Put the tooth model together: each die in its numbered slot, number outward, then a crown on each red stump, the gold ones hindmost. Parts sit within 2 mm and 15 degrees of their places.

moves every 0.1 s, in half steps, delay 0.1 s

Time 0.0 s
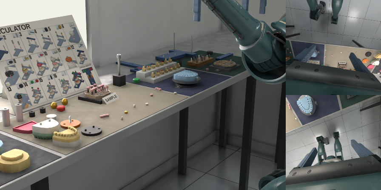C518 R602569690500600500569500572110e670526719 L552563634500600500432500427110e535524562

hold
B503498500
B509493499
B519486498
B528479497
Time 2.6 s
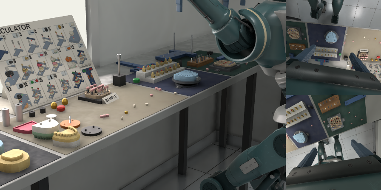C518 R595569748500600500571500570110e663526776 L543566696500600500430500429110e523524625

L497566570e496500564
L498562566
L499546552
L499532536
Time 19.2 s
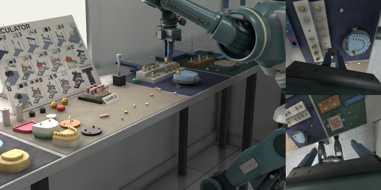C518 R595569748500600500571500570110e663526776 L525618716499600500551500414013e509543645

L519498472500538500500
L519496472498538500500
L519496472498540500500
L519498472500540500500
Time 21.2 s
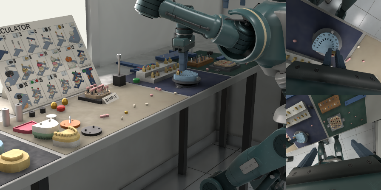C518 R595569748500600500571500570110e663527776 L539623696499600500456500410013e506549631

L498510502
L500508502
L500510500
L500512500
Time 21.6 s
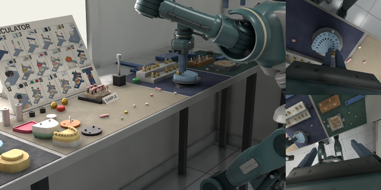C518 R595569748500600500571500570110e663526776 L538625696499600501456500410013e506549631

L500512500
L500510500
L500506500
hold
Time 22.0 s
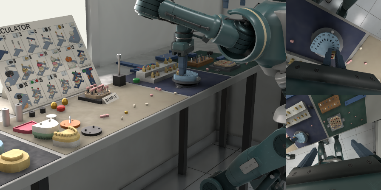C518 R595569748500600500571500570110e663527776 L538627696499600501456500410013e506550632

hold
L500504500500500500510
L500504500500500500508
hold
hold
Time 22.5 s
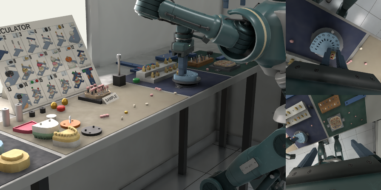C518 R595569748500600500571500570110e663527776 L538627696499600501456500410021e506550632

L500488500
L500468500
L496456504500496500500
L487454507500488500500
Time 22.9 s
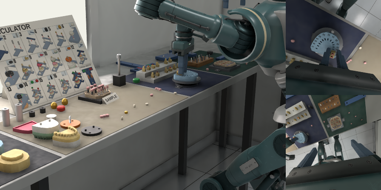C518 R595569748500600500571500570110e663527776 L538625696499600501456500410021e506549631

L479466514500478500500
L470484519500468500500e506488505
L466496521500462500500e505488511
L464500523500460500500e501496510
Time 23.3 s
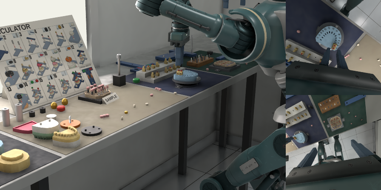C518 R595569748500600500571500570110e663527776 L534618699499600501470500405021e507547630

L464500523500460500500e499500512
L464500523500460500500e499500514
L464500523500460500500e501498514
L464500523500460500500e501498514
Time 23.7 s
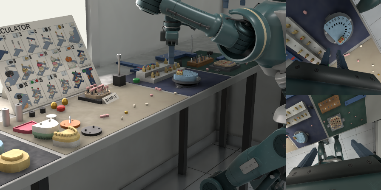C518 R595568748500600500571500570110e663526776 L526617703499600500499500400021e507546632

L464500523500460500500
L464500523500460500500
L462500523500460500500
L462498525500460500500
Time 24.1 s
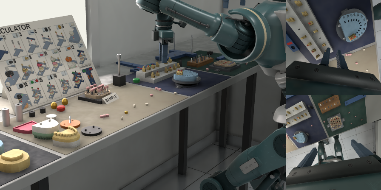C518 R595569748500600500571500570110e663527776 L519618708499600500528500404021e507546636

L464500525502460500500
L464500523502460500500
L464500523500460500500
L464498523500460500500e504494524
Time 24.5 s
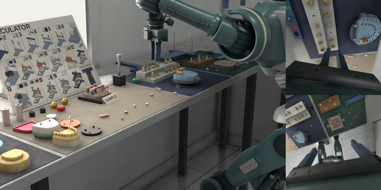C518 R595569748500600500571500570110e663527776 L511618713499600500555500416021e507547639

L466502521500462500500e504494522
L470506519500464500500
L479524514500472500500
L487546509
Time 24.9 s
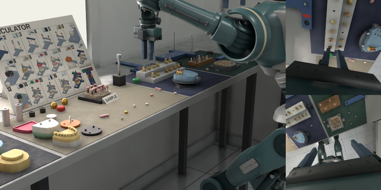C518 R595569748500600500571500570110e663526776 L504618717500600499576500435021e508546644

L492556503
L496548502
L500530502
L502512500
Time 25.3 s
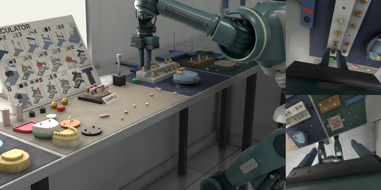C518 R595569748500600500571500570110e663526776 L502628718500600499580500440021e506550647

L500502500
hold
hold
L500500500500500500487
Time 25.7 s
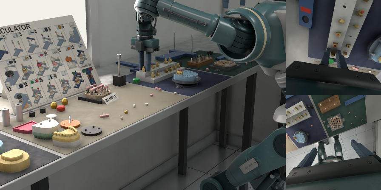C518 R595569748500600500571500570110e663526776 L502629719500600500580500439021e506551647

hold
hold
hold
L500490500
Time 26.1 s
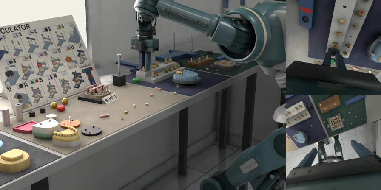C518 R595569748500600500571500570110e663526776 L502629719500600500580500439013e506551647

L500470500
L506454497500502500504
L517448490500508500500
L526460484500520500500e508476479
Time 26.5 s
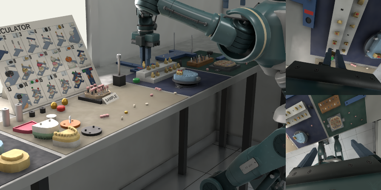C518 R595569748500600500571500570110e663526776 L503623718499600500579500439013e507549646

L530476483500530500500
L534490479500538500500
L538496475500540500500
L541498474500540500500
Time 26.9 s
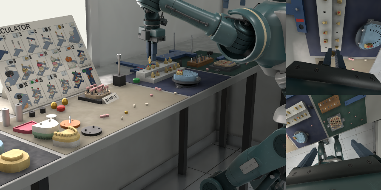C518 R595569748500600500571500570110e663527776 L509618714499600500563501422013e508546642

L543498474498540500500
L542498476498540500500
L540498476500540500500
L541496474500540500500e502496480
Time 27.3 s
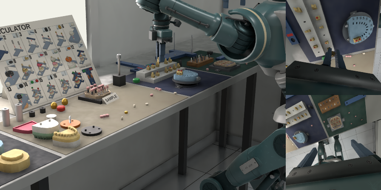C518 R595569748500600500571500570110e663527776 L518617709499600500538500407013e507546637

L541496474500538500500e503494484
L542498476498538500500e501496486
L542498476498540498500e499500486
L543496474500540498500e501500486
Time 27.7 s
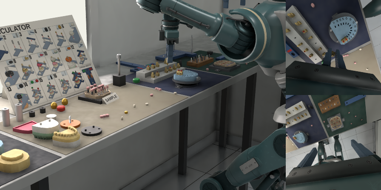C518 R595569748500600500571500570110e663527776 L527617704499600500510500401013e508545633

L543496474500540500500
L540498476500538500500
L540498476498540500500
L536504477498536500500
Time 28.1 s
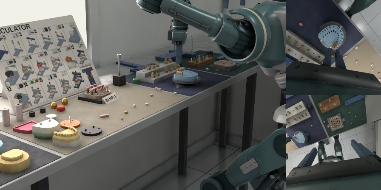C518 R595569748500600500571500570110e663527776 L536616698499600500481500402013e508545630

L532514481500530500500
L521526488500520498500
L509534493
L502532498e497506508
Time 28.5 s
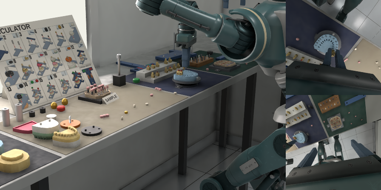C518 R595569748500600500571500570110e663527776 L541620695500600500462500407013e507547630

hold
hold
hold
hold
L498504500
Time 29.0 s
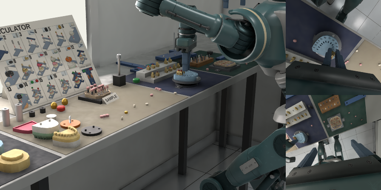C518 R595569748500600500571500570110e663527776 L541623695500600500462500407013e507547631

L496508502
L496510502
L498508502
L500510500
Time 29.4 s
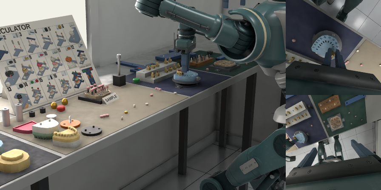C518 R595569748500600500571500570110e663527776 L541624695500600500463500407013e507548631

L500512500
L500512500
L500510500
L500506500
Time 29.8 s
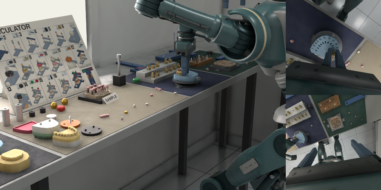C518 R595569748500600500571500570110e663527776 L541626695500600500463500407013e506549632

hold
hold
L500504500500500500510
L500504500500500500508
hold
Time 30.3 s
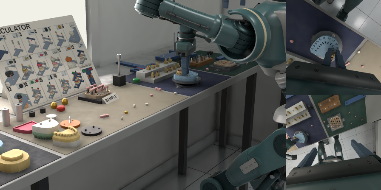C518 R595569748500600500571500570110e663527776 L541627695500600500463500407018e506549632

hold
L500488500
L500470500
L498456504500496500500
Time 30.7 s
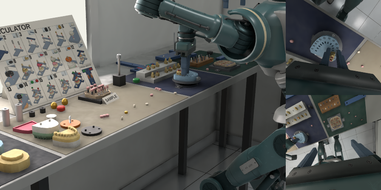C518 R595569748500600500571500570110e663527776 L541626695500600500463500407021e506549632

L493456513500490500500
L486466525500480500500
L479484534500470500500e506484523
L476496540500464500500
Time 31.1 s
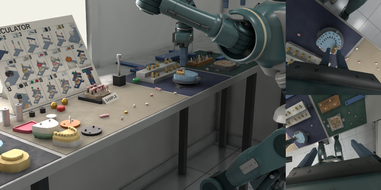C518 R595569748500600500571500570110e663527776 L539618698500600500472500404021e507546632

L474500544500460500500
L474500544500460500500
L476500544500462500500
L476500544500462500500
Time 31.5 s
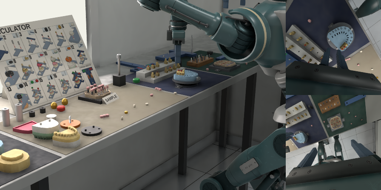C518 R595569748500600500571500570110e663526776 L533618708500600500500500400021e508544638

L474500544500462502500
L474502544500460502500e509492535
L476502542502462500500e509494533
L476498544502462500500
